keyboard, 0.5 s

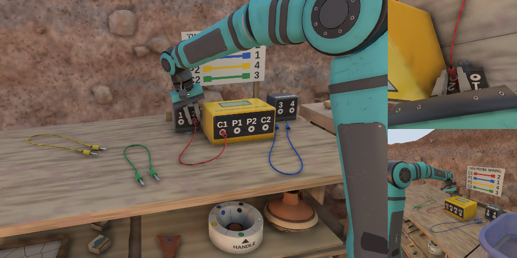R -12 298 902, 22 97 12, -95 24 -18, 23. Camera 355, -2 35 94, 100 5 0

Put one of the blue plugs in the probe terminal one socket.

> a43 r82 s30 i1 e3 j2
